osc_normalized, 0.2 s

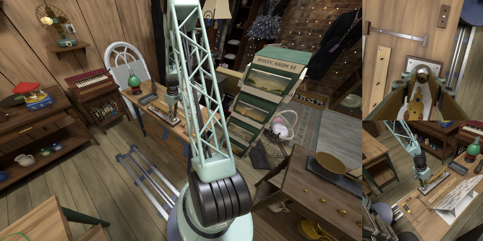R 618 -400 869, 0 0 -100, -7 100 0, 32. Base. Camera 35 149 1598, 48 -53 -70, -74 -67 0

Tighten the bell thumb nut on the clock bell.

[0.004, -0.007, 0.000, -0.001, 0.000, 0.476, 0.64, 0.000, 0.000, 0.000]
